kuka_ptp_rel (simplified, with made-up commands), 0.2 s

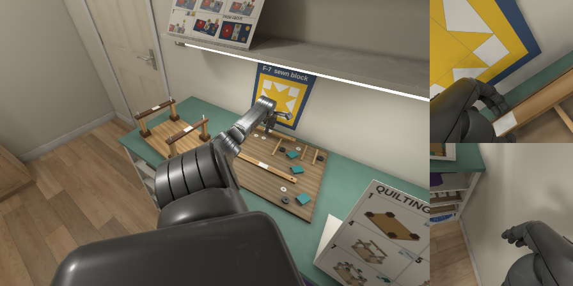R joints 119 101 -112 137 -105 83 -133, 278 -376 204, -25 4 -97, 95 -16 -26, 96, tips 15 -12 123, 21 106 124, 4 106 125, -13 107 122, -28 104 102. L joints 21 47 21 55 26 -60 8, 421 730 32, 0 0 -100, -70 -71 -1, 34, tips 15 -22 124, 24 -71 126, 6 -71 126, -10 -40 66, -22 -40 59. Torso joints 364. Base. Head 79 44. Camera 7 82 621, 14 71 -69, 98 -19 0

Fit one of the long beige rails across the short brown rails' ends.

L: PTP_REL {A1 -0.17, A2 -0.10, A3 0.06, A4 -0.04, A5 0.00, A6 0.19, A7 -0.01}
L: GRIP(34.3)
